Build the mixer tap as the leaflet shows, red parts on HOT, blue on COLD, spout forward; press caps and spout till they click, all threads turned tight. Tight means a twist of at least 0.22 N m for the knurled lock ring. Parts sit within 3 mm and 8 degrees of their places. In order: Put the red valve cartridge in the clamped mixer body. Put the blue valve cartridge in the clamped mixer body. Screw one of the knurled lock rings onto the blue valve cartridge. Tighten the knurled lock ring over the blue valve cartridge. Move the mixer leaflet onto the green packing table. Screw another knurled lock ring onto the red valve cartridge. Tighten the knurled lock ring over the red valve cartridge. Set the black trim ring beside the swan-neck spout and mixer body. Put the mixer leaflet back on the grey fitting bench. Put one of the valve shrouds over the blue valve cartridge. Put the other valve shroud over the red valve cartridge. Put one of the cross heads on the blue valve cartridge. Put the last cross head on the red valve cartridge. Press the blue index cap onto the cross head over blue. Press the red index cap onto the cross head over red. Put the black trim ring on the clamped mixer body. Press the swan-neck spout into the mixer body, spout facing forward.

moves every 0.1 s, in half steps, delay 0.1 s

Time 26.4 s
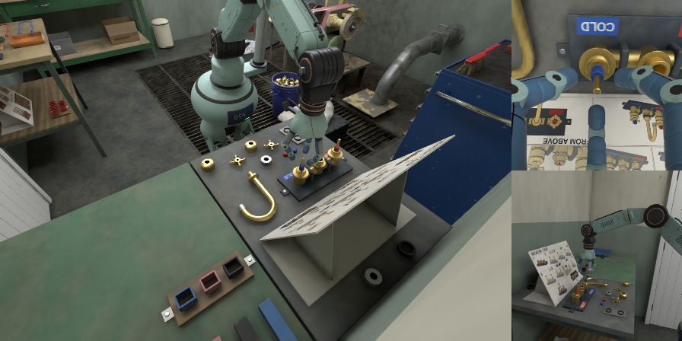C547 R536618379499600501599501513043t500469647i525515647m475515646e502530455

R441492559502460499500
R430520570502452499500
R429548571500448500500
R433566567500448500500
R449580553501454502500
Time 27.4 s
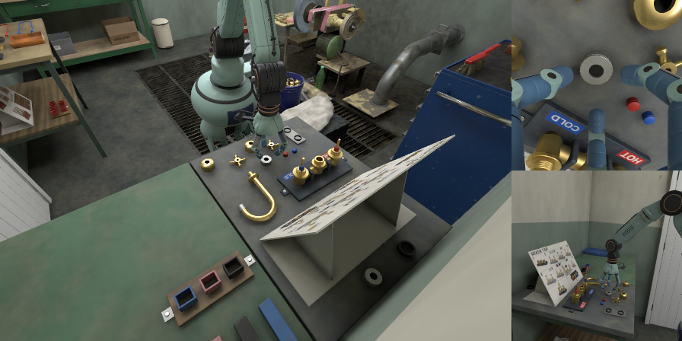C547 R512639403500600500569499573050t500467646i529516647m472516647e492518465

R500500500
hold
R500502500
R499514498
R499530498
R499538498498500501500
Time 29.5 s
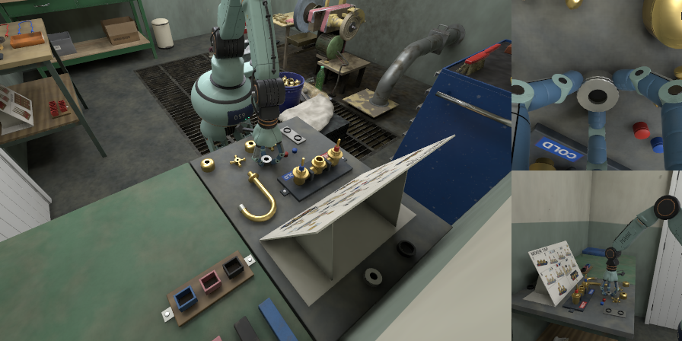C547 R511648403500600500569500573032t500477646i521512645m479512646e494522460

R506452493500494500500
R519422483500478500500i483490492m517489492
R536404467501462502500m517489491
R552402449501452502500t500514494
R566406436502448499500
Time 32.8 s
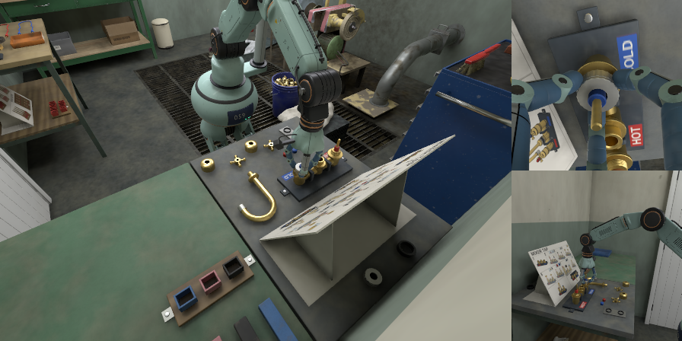C547 R537632378498600498510502599032t500477646i522512646m479512645e504535451

R499500498500598500500t500513495m515489493
R499500498500618500500
R499502498500618500500t500512495i484492493m514489493
R499502498499620498500m513489493
R499500498499618498500t500511495i485493493m512489494
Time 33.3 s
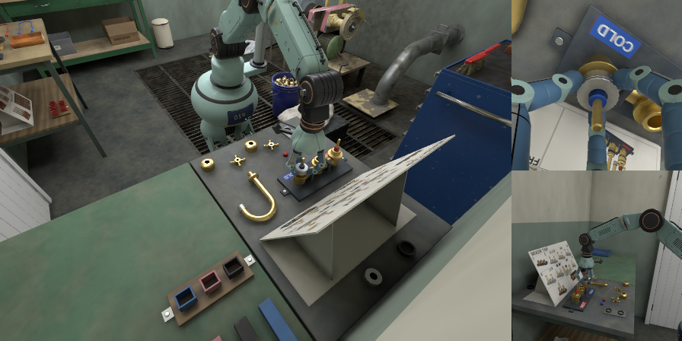C547 R537632378497600501585502552032t500477646i522512646m479512645e504537450

R499500498500620500500m512490494
R501502497500620500500
R501502497499620498500
R499500498499620498500
R499500498499620498500
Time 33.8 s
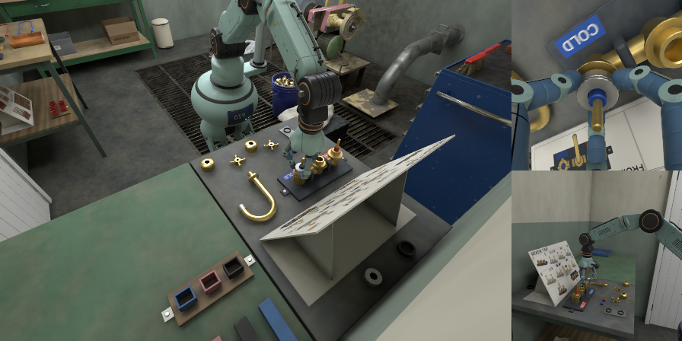C547 R537632378499600503584502446032t500476646i522511645m479512645e504537450

R499502498499620498500t500513494i484494493m513490493
R499500498499618498500
R499500498500618500500
R499502498499620498500t500514494i483493493m514489493
R500500500499620498500t500515494i483492492m515489492
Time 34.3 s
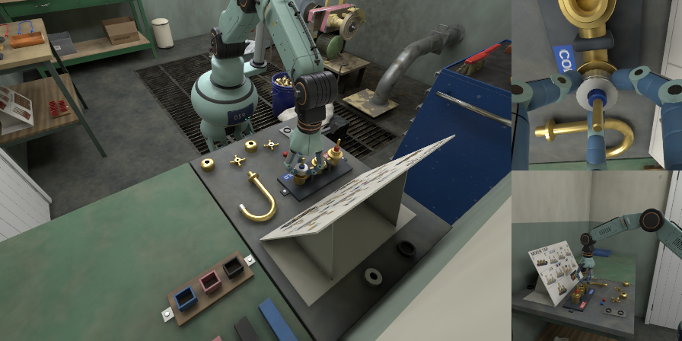C547 R537633378501600502488502401032t500476646i521512645m479511645e503536450

R500500500499618498500
R501502497499620498500
R501500497499620498500
R502500499499618498500
R502502499500618500500
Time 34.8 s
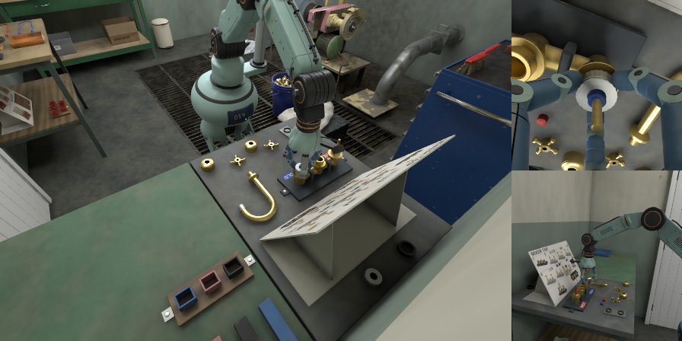C547 R537633378503600499406502467032t500477646i521512645m478511645e503535451

R499502498500612500500t500510496i488494495m512492495
R499500498500572500500t500503499i496498499m504497499
Rt500499500i501500500m499500500
R502502499498504501500t500497500i503501500m498501500
Rt500495500i504502500m496502500
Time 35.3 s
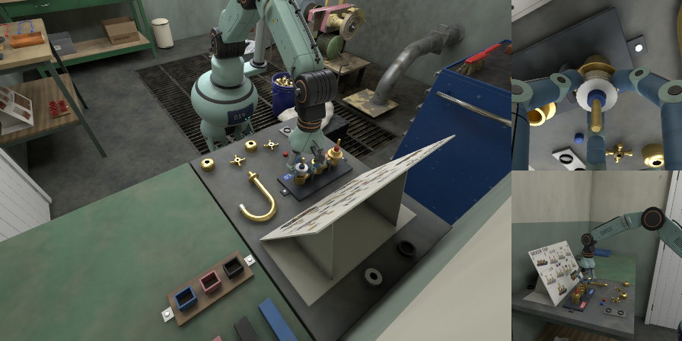C547 R537633378501600498405502531035t500475646i522513646m477512646e503534452

Rt500491500i507504500m494504500
R500500500t500493500m494504500
Rm497503500
R500500500500492500500i502501501
R500500500500450500500t500500501m500501501
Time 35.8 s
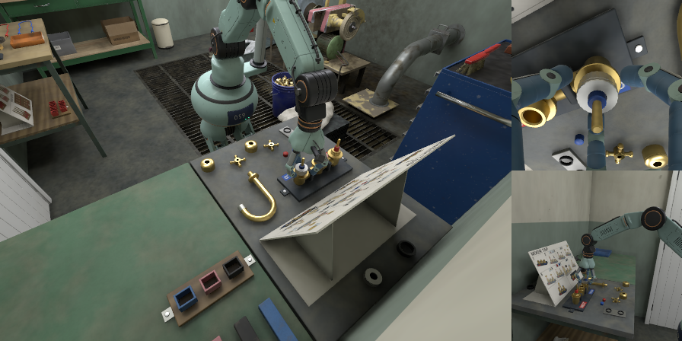C547 R537633378501600497405502530051t500467646i529517646m471516646e503534452

R500500500500406500500
R497500499501386502500
R497500499501380502500
R500500500501380502500
R500500500501382502500
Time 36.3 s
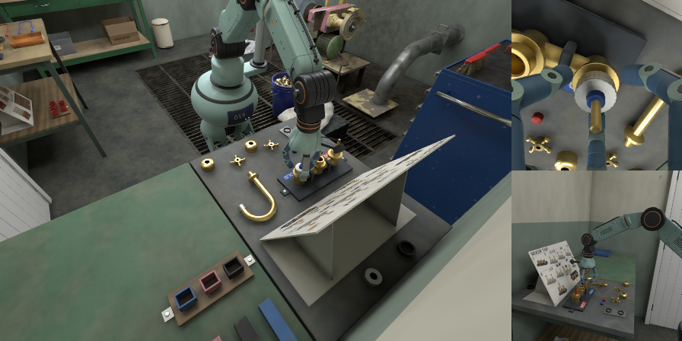C547 R537633378502600499418501443052t500467647i529517647m471517647e503535451

R500500500501380502500
R499500498501382502500
R500500500501382502500
R500500500501382502500
R500500500501382502500
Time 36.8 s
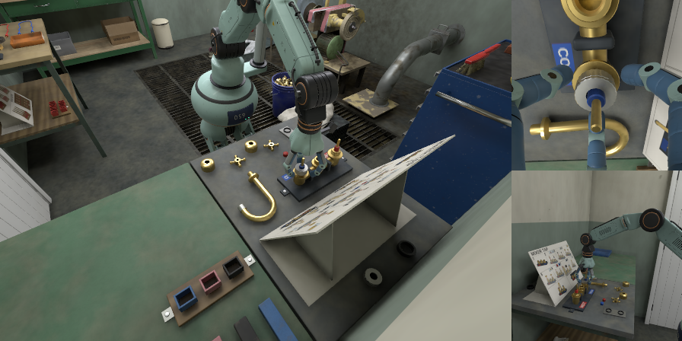C547 R537633378501600501516501401052t500467647i529517647m471517647e503536450

R500502500500382500500
R500502500500382500500
R500500500498382501500
R500500500498380501500
R500498500500382500500
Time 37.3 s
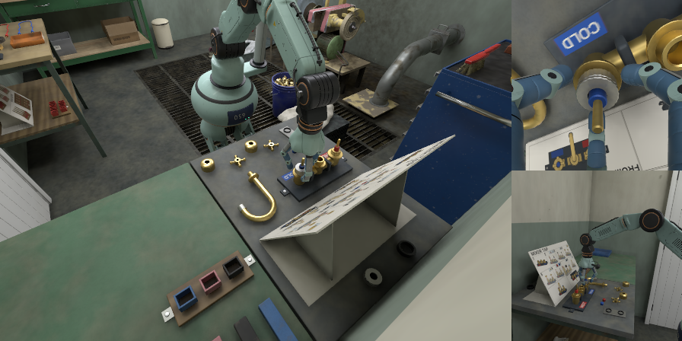C547 R537633378499600501596501471052t500467647i529517647m471517647e504536450

R500500500500380500500
R500500500500382500500
R501500502500382500500
R500500500500384500500
R500500500500380500500
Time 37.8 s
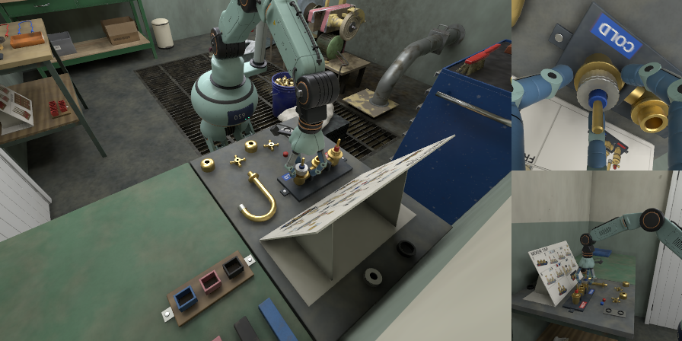C547 R537633378500600500568500573052t500467647i529517647m471517647e504536451

R500500500500388500500t500506500i495497500m505497500
R500500500500430500500
R500500500498476501500t500506500i495497500m505497500
Rt500505500i495497500m505497500
R500500500500500500500t500502499i499499499m502499499
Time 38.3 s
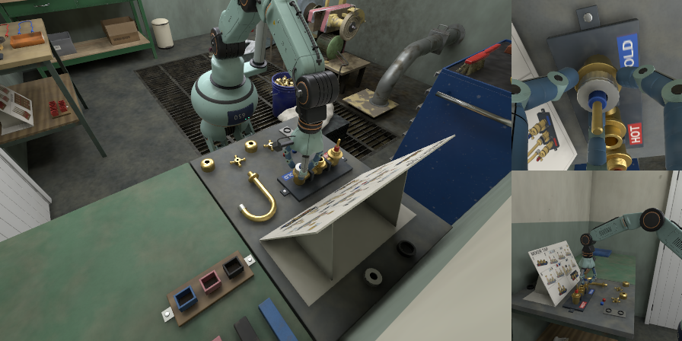C547 R537633378500600500510500600040t500473647i525514647m475514647e504536451

R500500500t500507498i492496497m508495497
Rt500511496i487493494m513492494
Rt500509497i488493495m512493495
Rt500509497i488493495m512493495
Rt500508497
hold
R500498500500508500500i489494496
R500500500500550500500
R500500500500594500500
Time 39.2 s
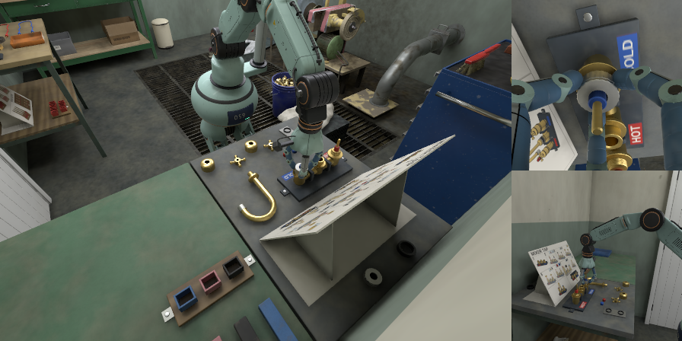C547 R537633378500600500512500599033t500477646i522512646m478513646e504536451

R498500501500616500500
R498500501499618498500t500509496i487494494
R498500501499620498500
R499500503500622500500
R501498502500618500500i487494495m512492495
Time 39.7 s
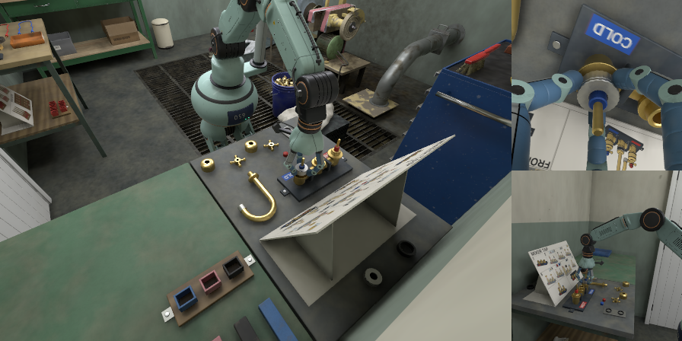C547 R537633378500600500591500542033t500477646i522512646m478513646e503536451

R500498500499620498500t500509496i486493494m514492494
R500500500499618498500t500510496
R501500502499618498500
R501498502499618498500i485493494
R500498500501620497500
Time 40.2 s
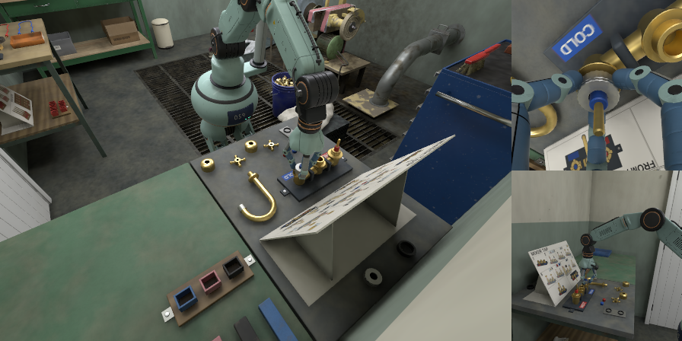C547 R537633378500600500578500437033t500477646i522512646m478513646e504535451

R502500499502618499500
R502500499500618500500
R502500499500620500500
R500500500499618498500
R500500500499618498500
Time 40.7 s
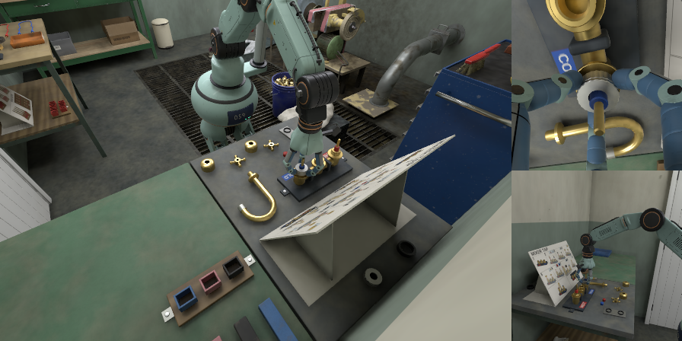C547 R537633378500600501477500403033t500477646i522512646m478512646e504536451

R502500499500618500500i486494494
R502500499500618500500
R500500500500618500500
R499498498500620500500
R499500498500610500500t500507497i490495496m510495496
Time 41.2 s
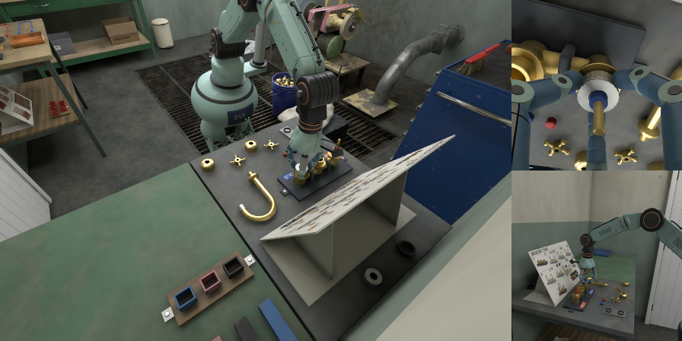C547 R537633378500600500402500478033t500477646i522512646m478512646e504536451

R500500500498570501500t500502499i496498499m504498499
Rt500499500i501501500m499501500
Rt500497500i503502500m497502500
R500500500500500500500t500495500i504503500m496502500
Rt500491500i507504500m493504500
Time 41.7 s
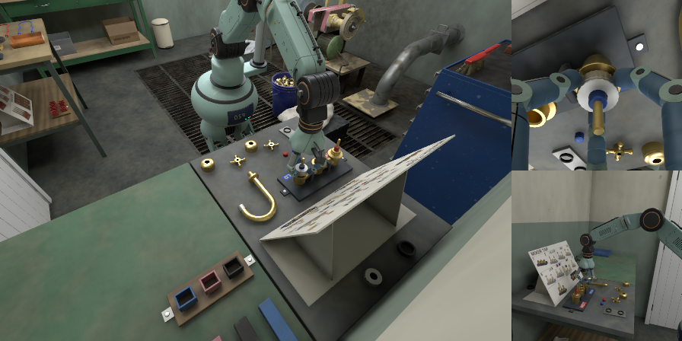C547 R537633378499600500405500531037t500475646i524513646m477514647e504536451

Rt500493500i505503500m495503500
Ri503502500
R500500500500492500500
R500500500500450500500
R500500500500406500500
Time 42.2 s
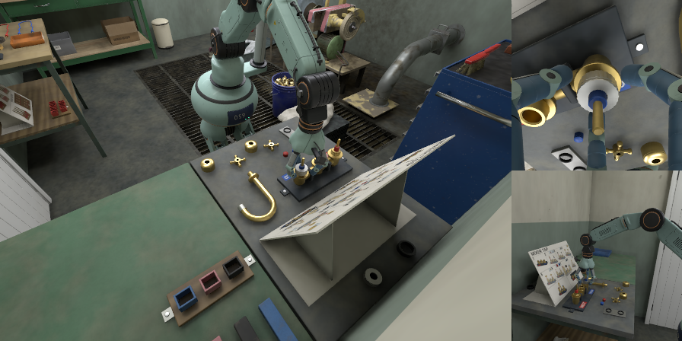C547 R537633378500600500404500529051t500467646i529517646m471517647e504536451

R500500500500386500500
R500500500500382500500
R498500501501380502500
R497500499501380502500
R500500500500380500500
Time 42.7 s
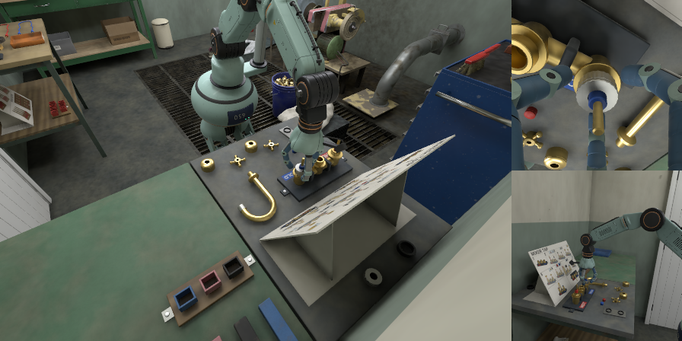C547 R537633378500600500424500434051t500467646i529517646m471517647e504536451

R500500500500380500500
R500500500501380502500
R500500500501380502500
R500500500501380502500
R500500500500384500500
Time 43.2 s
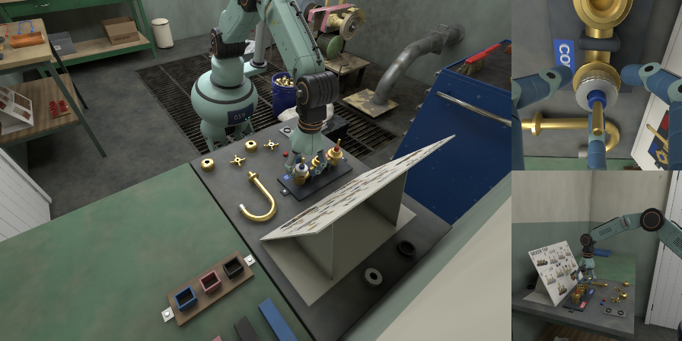C547 R537633378500600500528500404051t500467646i529517646m471517647e504536451

R500500500500382500500
R500500500501382502500
R500500500501380502500
R500500500500382500500
R500500500500380500500
